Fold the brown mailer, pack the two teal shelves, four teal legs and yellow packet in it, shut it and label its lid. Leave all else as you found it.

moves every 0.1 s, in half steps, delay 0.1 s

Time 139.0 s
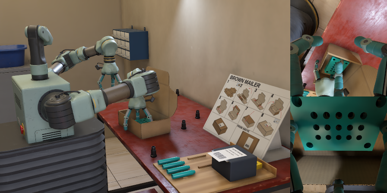C516 R486647645499600500501500400142t500415645i573543645m443533651e498579576 L451612686500600500510500600067t500541644i536480644m464480644e388574707

Rt498512504i488485506m501500501
Rt498513504i487485506m502499501
Rt498512504
R500500496t499506502i494492503m500499500
Rt500499500i500499500m499501499
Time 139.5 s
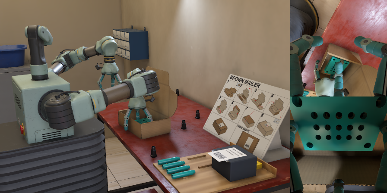C516 R486648645499600500501500400142t500414645i574544645m444533651e498579576 L451612686500600500510500600067t500541644i536480644m464480644e388574707

Rt500498499i501501499m497502499
Rt500498499i502501499m496503500
R499498498t500497498i503502497m495503499
Rt500493496i507503495m488507495
Rt500494496i507503495m484509492
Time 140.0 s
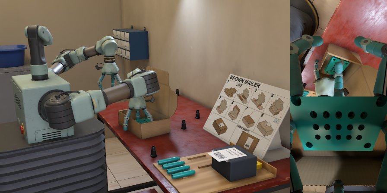C516 R486648645499600500501500400142t500411643i576545643m439536651e498579576 L451612686500600500510500600067t500541644i536480644m464480644e388574707

Rt500497498i504501498m484509492
Rt500500499m489506494
Ri499499501m494503496
Rm497502497
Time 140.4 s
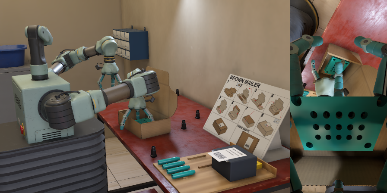C516 R486648645499600500501500400142t500407640i581547640m423545642e498579576 L451612686500600500510500600067t500541644i536480644m464480644e388574707

Rm498501498
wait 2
R498490497
R498476497
R499456498t500502501i498498501m501500500
